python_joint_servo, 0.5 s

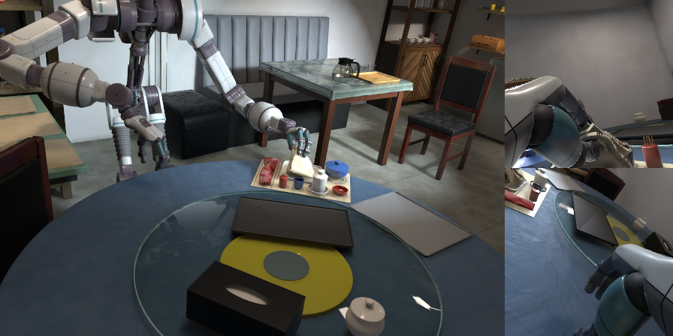R joints 85 58 -82 116 46 -49 40, 672 -162 110, 4 3 -100, 87 49 5, 58, tips 21 19 154, 30 97 155, 5 97 155. L joints 20 33 5 92 132 -16 -78, 750 429 92, 77 -39 -51, -60 -16 -78, 7, tips 22 -45 153, 30 -72 154, 6 -72 154. Torso joints 483. Base. Camera 2048 -608 794, -76 48 -43, 49 86 9
right.servo_j([1.481, 1.005, -1.437, 2.016, 0.795, -0.847, 0.690])
right.gripper.move(0.058)
right.move_thumb(0.021, 0.019, 0.154)
right.move_index(0.030, 0.097, 0.155)
right.move_middle(0.005, 0.097, 0.155)
left.servo_j([0.347, 0.569, 0.086, 1.599, 2.301, -0.283, -1.353])
left.gripper.move(0.007)
left.move_thumb(0.022, -0.045, 0.153)
left.move_index(0.030, -0.072, 0.154)
left.move_middle(0.006, -0.072, 0.154)
torso.move(0.483)
base.move(0.000, 0.000, 0.000)

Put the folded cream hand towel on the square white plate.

right.gripper.move(0.059)
right.move_middle(0.006, 0.097, 0.154)
left.servo_j([0.347, 0.568, 0.119, 1.568, 2.313, -0.383, -1.373])
left.gripper.move(0.000)
left.move_thumb(0.023, -0.057, 0.149)
left.move_index(0.029, -0.064, 0.152)
left.move_middle(0.006, -0.069, 0.153)
